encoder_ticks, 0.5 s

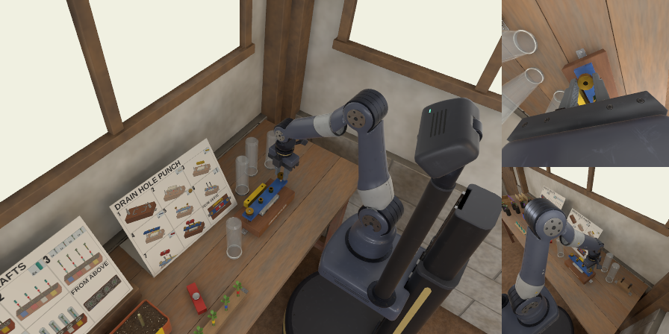R joints 4 28 99 0 53 -89, 455 -27 118, 0 0 -100, -100 10 0, 29. Torso joints 475. Base. Camera -73 888 1267, 41 -55 -73, -79 -61 2
2095,2363,3173,2051,2654,1038,29,475,0,0,2048

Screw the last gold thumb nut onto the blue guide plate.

2095,2385,3181,2051,2625,1038,0,475,0,0,2048
